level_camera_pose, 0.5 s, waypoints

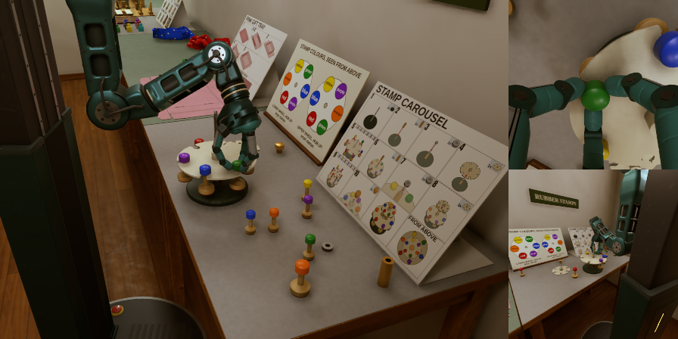R -26 480 877, -1 100 -1, -65 0 76, 22, tips 0 -18 152, 18 10 152, -17 10 152. Base. Camera 1451, 1 49 87, 100 -2 0
R493620469499600499435500576022t500500500i500500500m500500500 B500500500

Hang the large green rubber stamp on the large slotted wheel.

R489621466499600498435501576007t500505498i493494496m505496498 B499500500
